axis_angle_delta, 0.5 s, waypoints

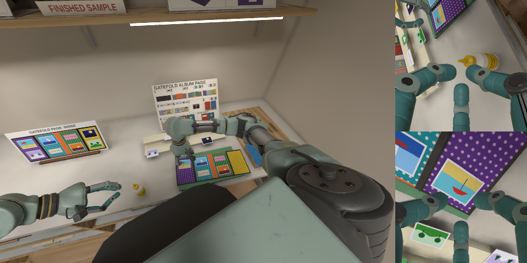R 434 -131 81, 0 0 -100, 29 96 0, 33, tips 0 -25 147, 21 12 147, -21 12 146. L 374 154 178, 10 -74 -67, -90 21 -37, 14, tips 0 15 147, 13 -7 147, -14 -7 147. Base. Head -29 49. Camera 94 -36 685, 58 -32 -75, -48 -88 0

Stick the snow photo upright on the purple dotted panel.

right position: 2.1 1.6 2.2; rotation: 0.96 -0.23 0.18 4.5; gripper: 4.9; thumb: 0.0 -0.8 0.0; index: 0.8 0.4 0.0; middle: -0.7 0.4 0.0
left position: 0.0 0.0 0.0; gripper: 1.5; index: 0.0 0.0 0.0; middle: -0.1 0.1 0.1
base: 0.0 0.0 0.0
